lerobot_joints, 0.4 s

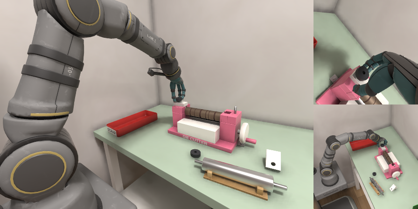R joints 14 16 18 95 -7 33 3, 570 25 150, 0 0 -100, 100 4 0, 44, tips 13 12 104, 19 70 106, 3 68 105. Torso joints 499. Base. Camera 21 -308 313, 74 62 -28, 62 -78 -8
{"j1.pos": 14.2, "j2.pos": 15.8, "j3.pos": 17.7, "j4.pos": 94.9, "j5.pos": -7.0, "j6.pos": 33.2, "j7.pos": 3.4, "grip.pos": 55, "thumb_x.pos": 12.8, "thumb_y.pos": 12.0, "thumb_z.pos": 104.1, "index_x.pos": 18.6, "index_y.pos": 70.0, "index_z.pos": 105.7, "middle_x.pos": 3.3, "middle_y.pos": 67.9, "middle_z.pos": 105.5, "t1.pos": 498.8, "forward.pos": 0.0, "left.pos": 0.0, "turn_left.pos": 0.0}

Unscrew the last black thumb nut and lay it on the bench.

{"j1.pos": 13.2, "j2.pos": 14.6, "j3.pos": 17.8, "j4.pos": 96.4, "j5.pos": -7.5, "j6.pos": 32.9, "j7.pos": 4.9, "grip.pos": 36, "thumb_x.pos": 12.8, "thumb_y.pos": 12.0, "thumb_z.pos": 104.1, "index_x.pos": 18.5, "index_y.pos": 62.1, "index_z.pos": 104.5, "middle_x.pos": 3.3, "middle_y.pos": 65.9, "middle_z.pos": 104.5, "t1.pos": 498.9, "forward.pos": 0.0, "left.pos": 0.0, "turn_left.pos": 0.0}
